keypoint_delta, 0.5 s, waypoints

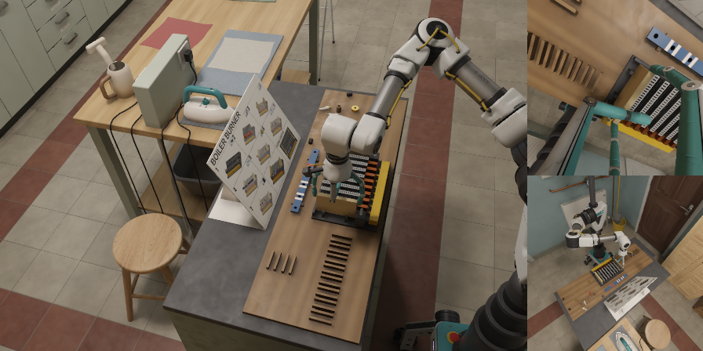R 123 1095 850, 0 100 -1, 31 1 95, 121, tips 0 53 154, 65 36 202, -65 36 202. Base. Camera 1202, -6 74 67, 100 7 0

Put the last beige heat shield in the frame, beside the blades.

R500512500504500514495500486t500500500i493499501m507499501 B500500500
